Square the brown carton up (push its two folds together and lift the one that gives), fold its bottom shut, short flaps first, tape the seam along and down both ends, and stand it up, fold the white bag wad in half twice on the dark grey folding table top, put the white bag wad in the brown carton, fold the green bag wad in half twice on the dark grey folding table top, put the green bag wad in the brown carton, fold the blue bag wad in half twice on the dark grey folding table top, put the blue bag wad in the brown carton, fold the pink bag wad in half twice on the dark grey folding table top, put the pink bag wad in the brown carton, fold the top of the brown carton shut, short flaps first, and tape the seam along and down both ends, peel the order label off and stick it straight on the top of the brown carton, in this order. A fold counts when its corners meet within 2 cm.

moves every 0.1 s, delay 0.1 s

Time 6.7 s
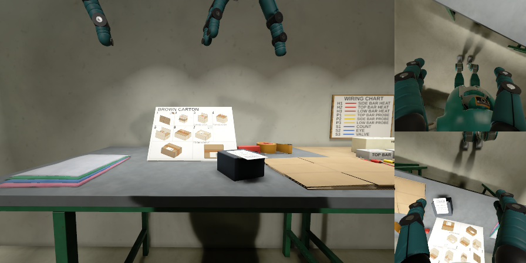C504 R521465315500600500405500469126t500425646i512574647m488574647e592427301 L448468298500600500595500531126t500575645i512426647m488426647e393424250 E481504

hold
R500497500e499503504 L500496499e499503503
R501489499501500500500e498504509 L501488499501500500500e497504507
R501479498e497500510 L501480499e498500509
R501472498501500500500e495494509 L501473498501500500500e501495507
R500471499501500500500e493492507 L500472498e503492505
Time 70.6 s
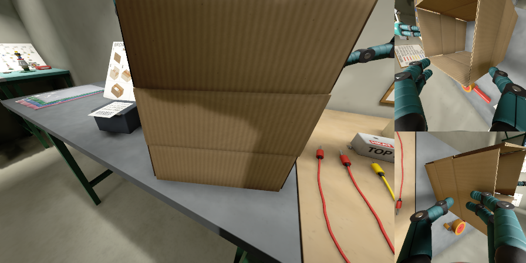C532 R554501311433573514428432514025t500480646i512526647m488517647e625485240 L483485338570571489430570511110t500564645i512437646m488438646e403478291 E507532

Rt500505500i500495500m500495500
R500500500500500500500t500505500i500495500m500494500
Rt500505500i500495500m500494500
Rt500505500i500495500m500494500
Rt500505500i500495500m500494500
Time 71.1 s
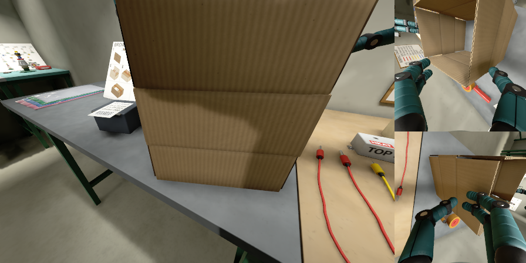C532 R554499310438576519423436504010t500487646i512519647m488510647e626482239 L483485338570571489430570511110t500564645i512437646m488438646e403479291 E507532

Rt500505500i500494500
R496499502t500505500i500494500 L504499500
R489496504500499500500t500503500i500494500 L510497499500499500500
R483495505i500494500 L517496498500498501500
R481496505500499498500i500494500 L520497497501499502500
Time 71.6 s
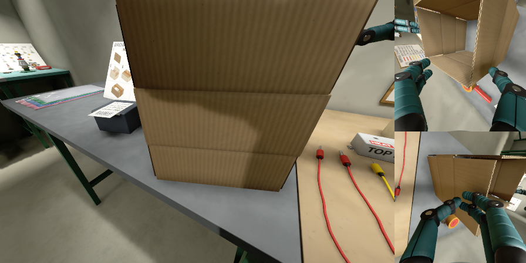C532 R551499311438576519423436503000t500494646i512511647m488505647e625482241 L485484338570571490430570511110t500564645i512437646m488438646e404478292 E507532

R480498504500499497500t500503499i500498499m500498499 L523499497501500504500
R479500503499500496500t500508496i500495497m500494497 L526503497501500507500e517489508
R478504502499501495500t500513493i500492495m500491495 L528508497501499510500
R477508503499501494500t500511494i500493497 L529513496502500513500
R478512503499501494500t500507497i500497499m500496498 L530519496502500515500t500497501
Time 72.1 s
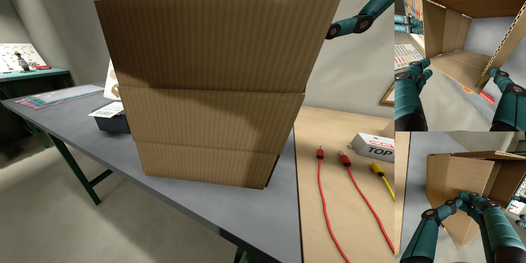C532 R541498313443580517419441503000t500496645i512505645m488502645e619481251 L498485336561578492422562511112t500567645i512437646m488438646e413474296 E507532

R479515503498501494500t500501500i500502501m500501501 L530524497502500517500t500495501
R481518503498500495500m500502501 L526527497502500519500t500494502
R484521502498500495500t500501499i500501500 L522529497502500519500t500493502
R487522501498500495500 L519530498502500518500t500492502
R491520501499500496500t500510495i500493497m500494498 L516530498502500517500t500490503
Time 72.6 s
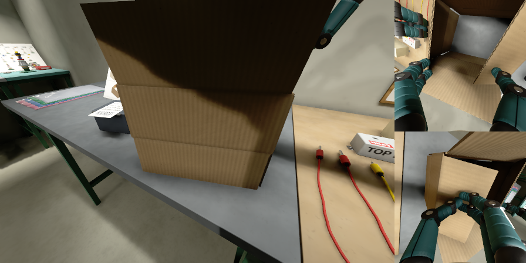C532 R531505315452586517414450506000t500496645i512506646m488502645e612481259 L510497334531595496406531513114t500569644i512437646m488438646e433467300 E507532

R494516502t500518489i500486493m500486493 L512526498501500516500t500489503
R496513502498500499500t500522486i500482491m500482490 L509525498501500513500t500486504
R497507501499497498500i500484492m500482491 L506522499500500509500t500484504
R500496500503491498500t500519488 L504520499500499504500t500482504
R503485499506486498500 L502519499499498502500t500482505m500503502
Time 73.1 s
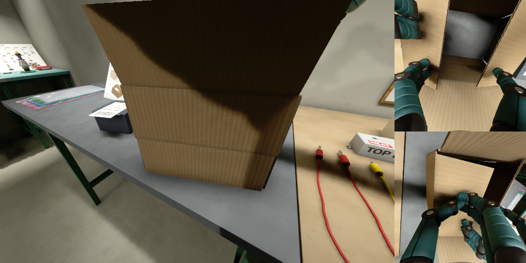C532 R529509314456588515411454505000t500500642i512502643m488501644e610482261 L515506334501600501401501515118t500571644i512436646m488435645e450464299 E507532

R506474496507483497500i500486493 L500511500t500488503i500503501m500503502
R504470493508480497500 L500505500t500492501
R500470490508476496500t500519488 Lt500496500m500503501
R496469489509473495500 Lt500503499i500503501
R493468488511471495500 Lt500501500i500506501m500506501
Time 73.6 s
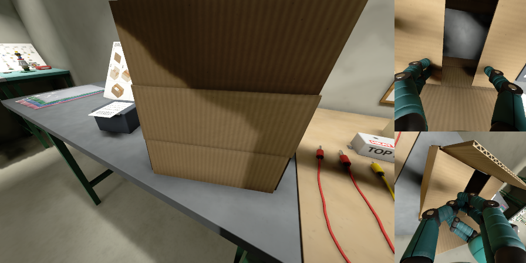C532 R530496311456589512413461469000t500500642i512503644m488501645e610476262 L515510334499600501401499514102t500556647i512437646m488436647e451466299 E507532

R492470486511471496500 Lt500502500i500505501
R491474484510471495500t500514492i500490495m500487494 Lt500502499i500503500m500503500
R490482480510471495500t500508496i500495498m500493497 Lt500503499i500501500
R488493476510472495500t500502499i500501500m500498499 Lt500504499m500501500
R488501473510472496500t500497501i500504502m500501501e497498502 Li500500501
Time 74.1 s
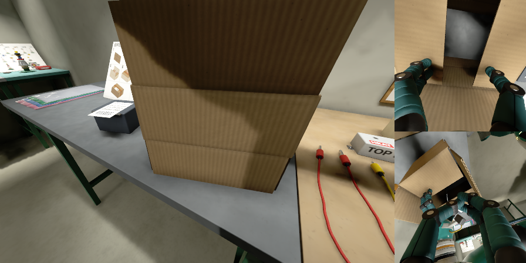C532 R526481302459591507442479422000t500499643i512503645m488502645e605468267 L515510333500600501401500514102t500558647i512439647m488438647e451466299 E507532

R488503472510473496500t500498500i500503501 Lm500500501
R490506474509476496500m500501500 Lt500503499
R492510479506481497500t500499500 Li500499500
R495514487504488498500 Lt500502500
R497517495 Lm500500499
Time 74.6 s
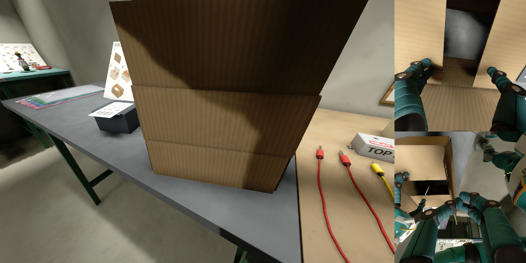C532 R520484288463593505482498402000t500496644i512507646m488503646e603468268 L515510333500600501401500514106t500562646i512438647m488438647e451466299 E507532

R500516503 Lt500501500
R502513510
R502509516i500499500
R502506518
R502506519t500499500 Lt500501500
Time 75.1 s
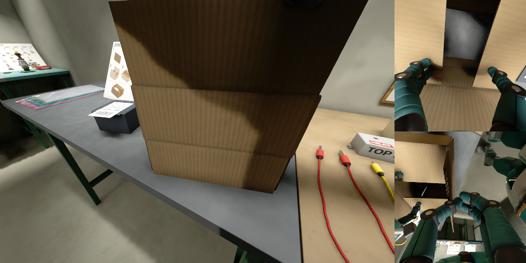C532 R520491291464593505487500401000t500496644i512507646m488503646e603473268 L515510333500600501401500514107t500562646i512438647m488438646e451466299 E507532

R502509519t500502498i500496498m500498499
R502513518501501500500t500511493i500488495m500491495
R503516516503501500500t500518488i500482491m500484491
R503521516504502499500t500515490i500485492m500486492
R502526516504503498500t500507496i500491496m500492497
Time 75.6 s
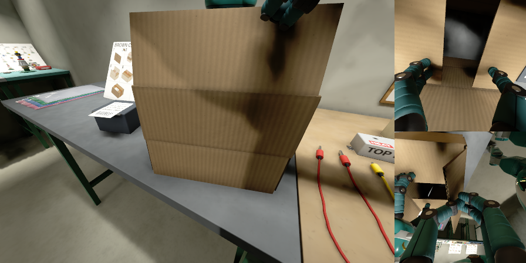C532 R521494300463593508486503401000t500501640i512503645m488502644e603475268 L515511334500600501401500513108t500563646i512437647m488438646e451466299 E507532

R502524516505503499500t500500499i500497499m500497500
R502522515505502500500t500494502i500502501m500502502
R502521514506502500500t500497502m500499501
R502520513506503499500t500499502m500498500
R502518511505503499500t500501501 Lt500501500i500501500m500499500
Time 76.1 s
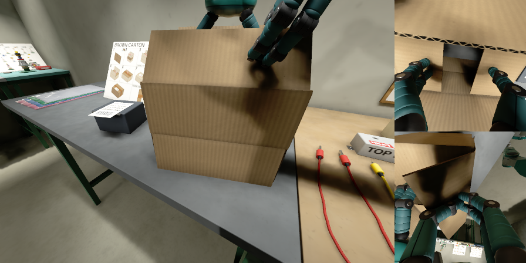C532 R522505307465592518482513402000t500498641i512504645m488503646e604481266 L515511334500600500401500513109t500563646i512436647m488438646e451466299 E507532

R502515508504502499500t500501501m500497499
R501513505 Li500502500
R501512503
R501509502t500500501i500498499m500497498
Rt500501501i500497499m500496498
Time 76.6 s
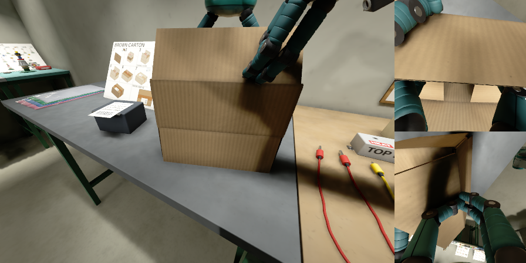C532 R522511310467591525480519404000t500500642i512506646m488503647e605484265 L515511334500600501401500513110t500564645i512436646m488437646e451466299 E507532

Rt500501500i500496498m500495497 Li500503501
Rt500502500m500494497
Rt500503499i500495497m500493497
R501506502t500504499i500494498m500492497
R501509502t500504498i500494497m500492496
R501511502t500505498i500493497m500489496 Li500503501
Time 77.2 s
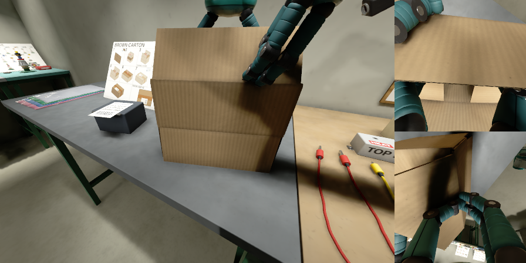C532 R522512310467591525480520404000t500502642i512506646m488504646e605485265 L515511334500600500401500513111t500565645i512436646m488437646e451466299 E507532

Rt500503499i500495498m500493497 Li500503501
Rt500503498i500494497m500492496 Lt500499500
Rt500502499i500495498m500494497 Li500504501
Rt500503499m500493497
Rt500505497i500493496m500491495
R500507502i500493497m500491496
R500511502t500502499i500496498m500494497
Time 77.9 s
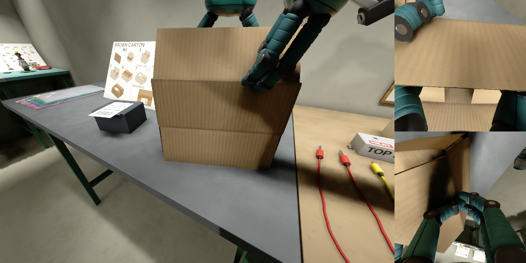C532 R522513310468591526480520404000t500501642i512506646m488503646e605486264 L515511334500600501401500513110t500564645i512437646m488437646e451466299 E507532

R501510501t500497501i500500499m500498499
Rt500495502i500501500m500499500
R501505502t500496501 Lt500499501
Rm500499499
Rm500499499
R501507502
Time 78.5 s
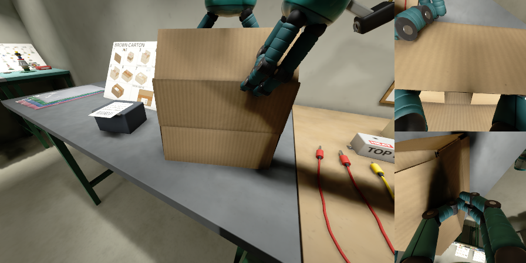C532 R522515310468591526480521404000t500500642i512507646m488504647e605487264 L515511334500600500401500513109t500564646i512437647m488437646e451466299 E507532

R501510502t500496501 L500503500500501500500
R501511502
Rm500500499
Rm500501500 Lt500500499
Li500502501
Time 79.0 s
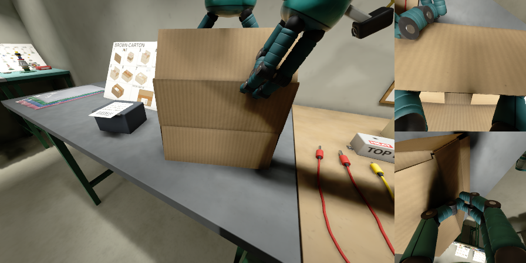C532 R522516310468591527480522404000t500499642i512506646m488504646e605487264 L515511334500600500401500513109t500564646i512438647m488437646e451466299 E507532

Rt500496501 L499502500
L497491512500494498500
L494476528499485494500
L492465537499480492500
R500499500499500501500 L491463537499479491500t500497500m500503500
L490469526498474489500t500494500i500503499m500505500
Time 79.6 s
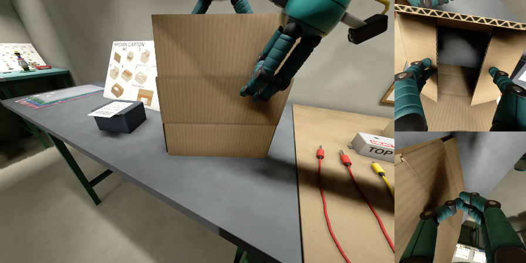C532 R523518311468591525479519404000t500497642i512506646m488504646e605488263 L514501343507600499400507494109t500564645i512439647m488437646e453461298 E507532

L490476515498467486500m500505500
Ri500499500 L488479510498462485500i500502499m500505500e460501505
L487479508497462484500t500499501m500502501e458502504
L490484507497463484500t500488502i500510501m500511501
R500501500 L494491508497464485500t500499500i500501500m500501500
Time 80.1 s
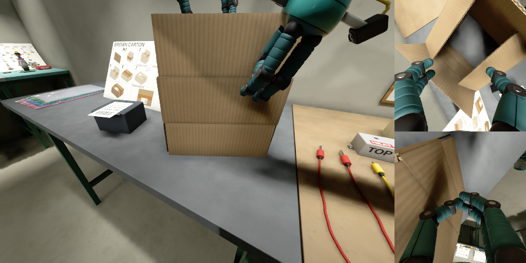C532 R523518311467591525479519404000t500497642i512506646m488504646e605488263 L509488352529596505422526444099t500558645i512442647m488443646e441457299 E507532

L497498511497465486500t500492501i500508501m500508501
L499504513497466486500t500505499i500497499m500496499
L501509511497470487500
L501511509498474489500m500495499
L501516505499483493500i500498500
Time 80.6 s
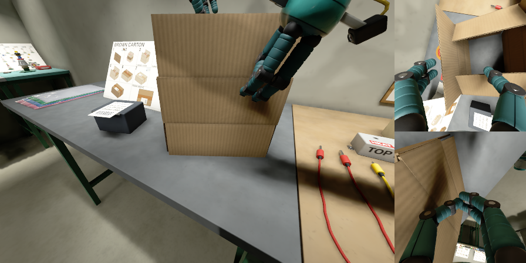C532 R522518311467591525479519404000t500497642i512506646m488504646e605488263 L507485359545585526486535407092t500555646i512446647m488446647e428464299 E507532

L500520502
L499519497e492509499
L498515492e490506498
L498511487499501500500
L497509484497501501500
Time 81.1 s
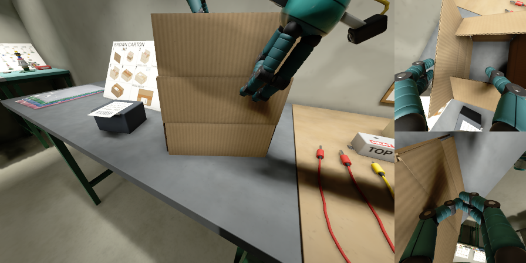C532 R522518311467591525479519404000t500497642i512506646m488504646e605488263 L507493359546583532503535406096t500557645i512443647m488444646e423470298 E507532

L496510482494503502500i500502500
L496509479491504503500
L497511477489505503500i500507501m500505501
L498513476488506503500i500513503m500510502
L499517476487507503500i500520504m500516504
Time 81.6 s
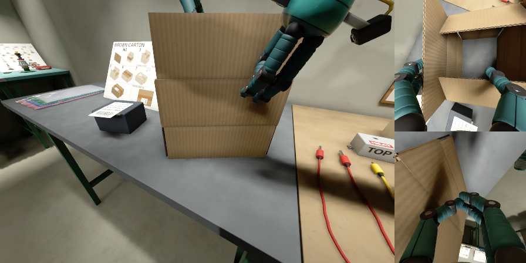C532 R523518310467591526479520404000t500498642i512506646m488505646e606488263 L504497350545587522498526403109t500557645i512430643m488432644e420472298 E507532

L499521477486508504500i500527506m500522505
L502525479486508503500i500533507m500528507
L504530479486508503500t500499500i500538507m500533507
L504536480488508504500i500544507m500538508
R500501503500500500500 L500501503500500500500i500548507m500542508
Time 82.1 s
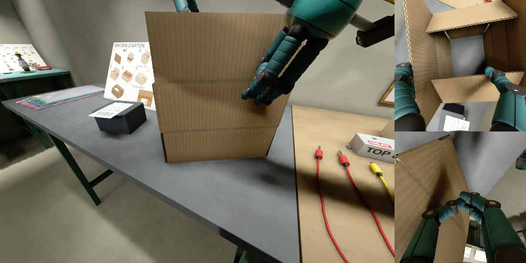C532 R523518309467590528478521405000t500500642i512507647m488506647e607489262 L502498345544589509493514401115t500556646i512422640m488424640e420472298 E507532

L499500505i500553507m500546509
Lt500500499i500547502m500539504
Lt500499499i500538500
Lt500498499m500524500
R498498504 L507504492i500532499m500520500
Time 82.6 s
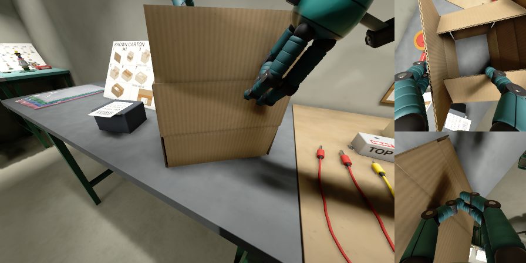C532 R523518307467590530476523406000t500499642i512507646m488506647e608489261 L500497348544589513497516401090t500556645i512447647m488452648e419471297 E507532

R499497496 L505500499i500530499m500517500
R501495488 L503492505i500527498m500513499
R503494483 L499482507t500501501i500520498m500505499
R503490483t500497501 L495471506t500502501i500507499m500486499
R501477492t500490502i500506500m500508501 L491464502t500502501i500491501m500479499
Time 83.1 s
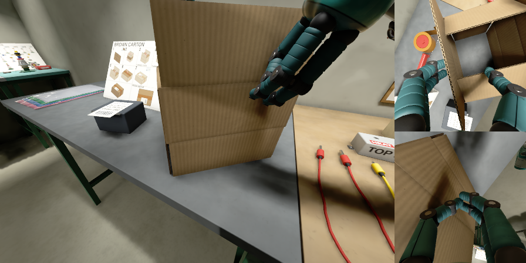C532 R524516302467590529477522405000t500497642i512506646m488505646e610488259 L500492349544589509493514401068t500555644i512472646m488467648e422468298 E507532

R499465502t500478503i500516501m500518502 L489463498501503500500t500490501i500490500m500492499
R497458507t500473502i500521501m500523501 L488473496505510499500t500497500i500478500m500491498
R496457509i500519501m500520500 L486485494509518497500t500508500i500473500m500487499
R495460511499499500500t500490500i500511500m500512499 L485493493512524496500t500514500i500475500m500484500
R494465512498497500500 L484496493514526496500t500511500m500489500e477507493
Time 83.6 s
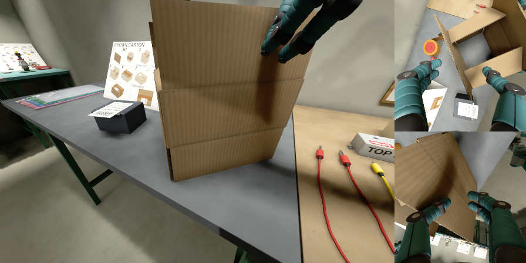C532 R524498303467590528478521405037t500471645i512525647m488526648e607477264 L494477348547588509479521405087t500554646i512452648m488448647e419461297 E507532

R494475513496492499500 L485498493515527496500
R494484514495488498500 L485497492515527496500
R493491514494486498500m500499500 L484499493514527496500t500500499
R493491515494485498500t500501500 L484498493514527496500
R492492516493486498500 L484498492514527496500
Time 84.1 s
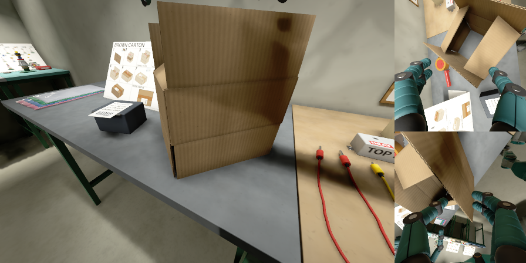C532 R520485309466593516494514401045t500468645i512529647m488531647e599468271 L485474344558581507440548435110t500564646i512438647m488437647e408466294 E507532

R493493514494487498500e480487510 L484498492514527496500
R496496509e489489505 L484498493514527496500t500500501
R499499503500498500500 L485497493515527496500
R500501500500500500500 L485498492515527496500
L487497493513525496500
